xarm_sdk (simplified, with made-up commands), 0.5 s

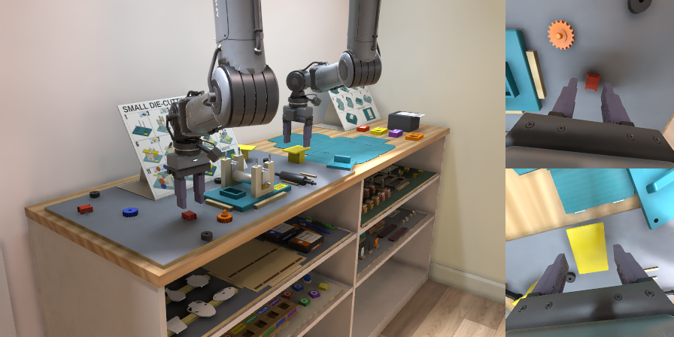R 362 -468 928, 0 0 -100, -100 6 0, 74. L 285 112 900, 0 -1 -100, 17 99 -1, 40. Base. Camera -496 834 1307, 60 -74 -30, -78 -63 0
right.set_servo_cartesian([361.9, -468.2, 927.6, 179.9, 0.2, -93.3])
right.set_gripper_position(670)
left.set_servo_cartesian([285.2, 111.5, 899.8, -179.5, 0.1, 170.4])
left.set_gripper_position(365)
base.move(0.0, 0.0, 0.0)

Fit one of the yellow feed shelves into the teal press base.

right.set_servo_cartesian([361.6, -467.8, 927.4, 179.8, 0.2, -93.3])
left.set_servo_cartesian([287.4, 114.9, 894.5, -180.2, 0.1, 171.3])
base.move(0.0, -0.1, 0.0)
